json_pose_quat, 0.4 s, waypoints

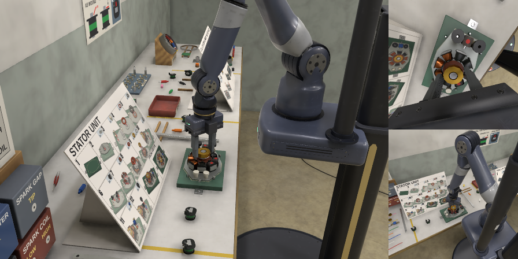R 333 163 874, 0 0 -100, -68 -74 0, 50. Base. Camera 136 1190 1483, 19 -87 -46, -97 -22 2
{"arm": {"position": [0.333, 0.163, 0.874], "rotation": [0.000, 0.932, -0.363, 0.000], "gripper": 0.050}, "base": [0.000, 0.000, 0.000]}

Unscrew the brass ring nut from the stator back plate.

{"arm": {"position": [0.332, 0.162, 0.874], "rotation": [0.001, 0.658, -0.753, 0.000]}}
